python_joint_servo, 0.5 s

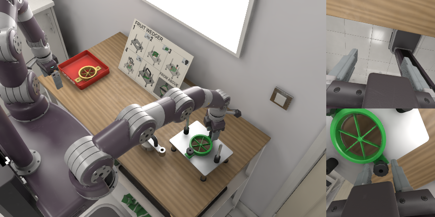R joints 4 82 9 39 -1 50 -153, 605 -229 1015, 0 -1 -100, 51 86 -1, 44. L joints 50 5 48 111 0 16 -50, 239 398 1155, 0 1 -100, 0 -100 -1, 94. Torso joints 980. Base. Camera -87 -612 2129, 44 44 -78, 71 -70 0
right.servo_j([0.072, 1.434, 0.157, 0.675, -0.010, 0.874, -2.675])
right.gripper.move(0.044)
left.servo_j([0.867, 0.090, 0.835, 1.931, -0.004, 0.275, -0.864])
left.gripper.move(0.094)
torso.move(0.980)
base.move(0.000, 0.000, 0.000)

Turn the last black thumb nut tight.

right.servo_j([0.075, 1.434, 0.157, 0.675, -0.006, 0.875, -2.576])
right.gripper.move(0.000)
